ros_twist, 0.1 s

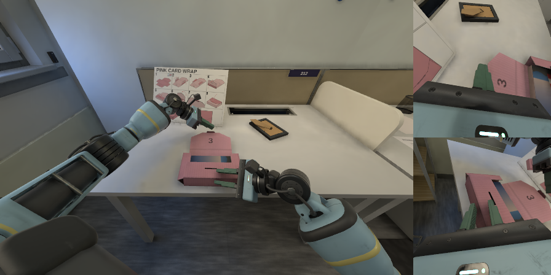R 508 113 793, 5 91 -41, 87 17 47, 27. L 750 246 813, 39 -72 -58, -89 -46 -3, 0. Base. Camera 234 35 1179, 72 33 -61, 41 -91 0

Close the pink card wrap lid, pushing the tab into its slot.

right_twist: {linear: {x: 0.000, y: 0.000, z: 0.000}, angular: {x: 0.00, y: 0.00, z: 0.00}}
right_gripper: {position: 0.026}
left_twist: {linear: {x: 0.024, y: 0.013, z: -0.103}, angular: {x: 0.00, y: 0.00, z: 0.00}}
left_gripper: {position: 0.000}
cmd_vel: {linear: {x: 0.000, y: 0.000}, angular: {z: 0.00}}
